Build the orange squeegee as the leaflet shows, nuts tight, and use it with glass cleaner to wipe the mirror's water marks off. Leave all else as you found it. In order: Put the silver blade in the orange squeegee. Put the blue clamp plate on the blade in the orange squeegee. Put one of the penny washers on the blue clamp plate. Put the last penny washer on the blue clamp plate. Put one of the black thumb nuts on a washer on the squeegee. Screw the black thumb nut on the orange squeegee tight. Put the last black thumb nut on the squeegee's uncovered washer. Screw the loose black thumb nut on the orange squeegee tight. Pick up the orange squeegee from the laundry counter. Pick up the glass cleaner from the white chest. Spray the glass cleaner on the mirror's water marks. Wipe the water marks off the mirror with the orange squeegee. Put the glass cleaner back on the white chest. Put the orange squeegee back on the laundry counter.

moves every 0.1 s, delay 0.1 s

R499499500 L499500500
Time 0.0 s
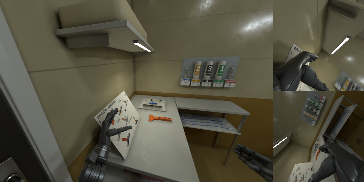C519 R603589311421483559555522580096t515488623i521606624m504606625r487607622l472604602e597630200 L480568345576483563563543435096t515512623i521394624m504394625r487393622l472396602e423639253 E511512

E493500
E474501
L499499500 E445502
E414503
E384503
E360504
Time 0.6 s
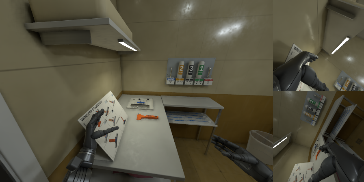C520 R586589328412483545540522589096t515488623i521606624m504606625r487607622l472604602e600630217 L459568340564483575574543447096t515512623i521394624m504394625r487393622l472396602e419639239 E501513

E344505
E335505
E335505
E345505
E362504
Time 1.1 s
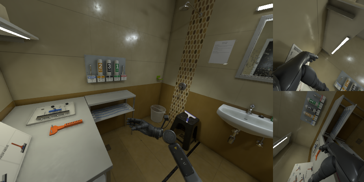C519 R487590359407483469465523591096t515488623i521606624m504606625r487607622l472604602e575630292 L390568277491483598589543516096t515512623i521394624m504394625r487393622l472396602e433639178 E455514

E387503
E417502
E450502
hold
hold
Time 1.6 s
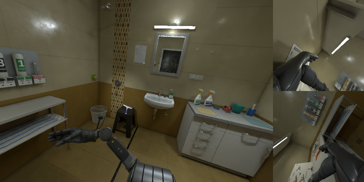C516 R414591330440483422420522556096t515488623i521606624m504606625r487607622l472604602e525631323 L379569207438483576565543563096t515512623i521394624m504394625r487393622l472396602e471640149 E421515

hold
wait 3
E502500
E517503
E545510
E580518
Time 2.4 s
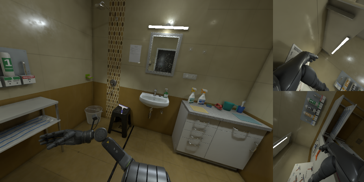C516 R414591329441483421420523555096t515488623i521606624m504606625r487607622l472604602e525631323 L379569207437483576565543563096t515512623i521394624m504394625r487393622l472396602e471640149 E421515

E612525
E634530
E642532
E637531
E617526
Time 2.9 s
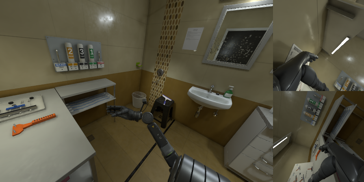C528 R491586360406483471468523592096t515488623i521606624m504606625r487607622l472604602e577626290 L391564281494483598589543513096t515512623i521394624m504394625r487393622l472396602e431635181 E457523

E585519
hold
hold
hold
hold
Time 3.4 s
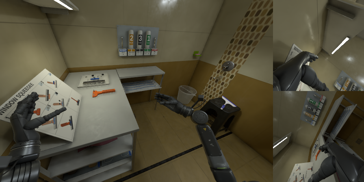C535 R539583355402483506502523597096t515488623i521606624m504606625r487607622l472604602e595624259 L417562317529483594588543481096t515512623i521394624m504394625r487393622l472396602e420633208 E477528

hold
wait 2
B500499501
B500496503
B499491508
B498486513
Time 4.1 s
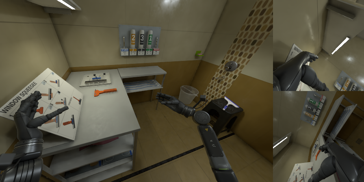C535 R540583355402483507503522597096t515488623i521606624m504606625r487607622l472604602e595624259 L418562317530483594588543480096t515512623i521394624m504394625r487393622l472396602e420633209 E478528

B498480518
B498474522
B498469527
B497464531
B497460535
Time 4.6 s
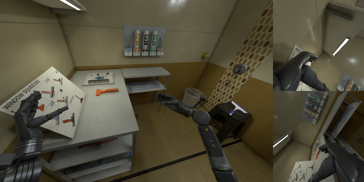C535 R540583355402483507503522597096t515488623i521606624m504606625r487607622l472604602e595624259 L418562317530483594588543480096t515512623i521394624m504394625r487393622l472396602e420633209 E478528

B497455539
B497451543
B497447547
B497444550
B497439553
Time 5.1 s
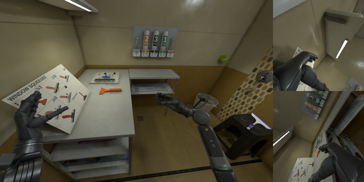C535 R540583355402483507503522597096t515488623i521606624m504606625r487607622l472604602e597624262 L418562317530483594588543480096t515512623i521394624m504394625r487393622l472396602e423633209 E478528

B496437555
B496433559
B497432560
B497430562
B497429563
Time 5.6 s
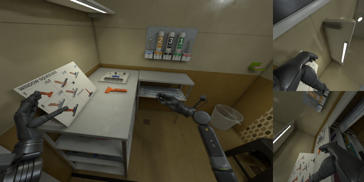C535 R540583355402483507503522597096t515488623i521606624m504606625r487607622l472604602e595624259 L418562317530483594588543480096t515512623i521394624m504394625r487393622l472396602e420633210 E478528

B497427564
B497425565
B496426565
B496426565
B497426565
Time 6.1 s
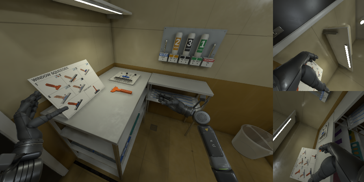C535 R540583355402482507503522597096t515488623i521606624m504606625r487607622l472604602e597624262 L418562317530483594588543480096t515512623i521394624m504394625r487393622l472396602e423633208 E478528

B497427564
B497428563
B497429562
B498431559
B497434557
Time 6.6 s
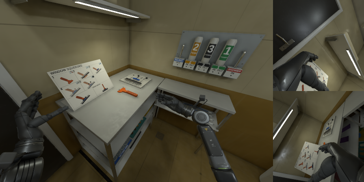C533 R540581358402483507503521598096t515488623i521606624m504606625r487607622l472604602e597625266 L419561320529481594588542481096t515512623i521394624m504394625r487393622l472396602e423633216 E478528

B497436555
B497441552
B496446549
B497450547
B498452546
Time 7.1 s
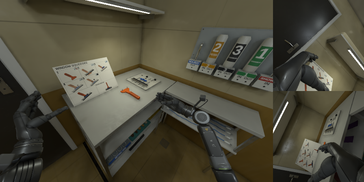C535 R541583354402484507503523597096t515488623i521606624m504606625r487607622l472604602e598624257 L419563317529483594589542480096t515512623i521394624m504394625r487393622l472396602e423633207 E478528

B497456537
B496460532
B497466529
B498473525
B498478520
